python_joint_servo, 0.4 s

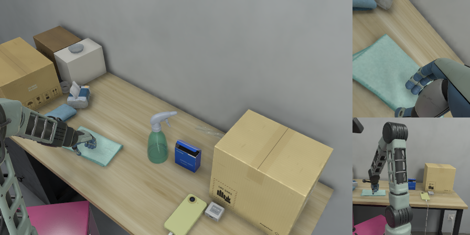R joints -78 5 3 139 -81 16 103, 369 377 32, 0 -1 -100, 59 81 -1, 31, tips 13 17 105, 18 61 105, 3 61 105, -11 61 102, -23 63 92. Camera 618 -476 976, 9 72 -69, 99 -12 0
arm.servo_j([-1.365, 0.086, 0.050, 2.426, -1.417, 0.285, 1.799])
arm.gripper.move(0.031)
arm.move_thumb(0.013, 0.017, 0.105)
arm.move_index(0.018, 0.061, 0.105)
arm.move_middle(0.003, 0.061, 0.105)
arm.move_ring(-0.011, 0.061, 0.102)
arm.move_little(-0.023, 0.063, 0.092)

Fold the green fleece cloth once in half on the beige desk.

arm.servo_j([-1.459, 0.122, -0.052, 2.445, -1.637, 0.269, 2.029])
arm.move_thumb(0.013, 0.018, 0.105)
arm.move_index(0.018, 0.062, 0.105)
arm.move_middle(0.004, 0.061, 0.105)
arm.move_little(-0.023, 0.062, 0.092)
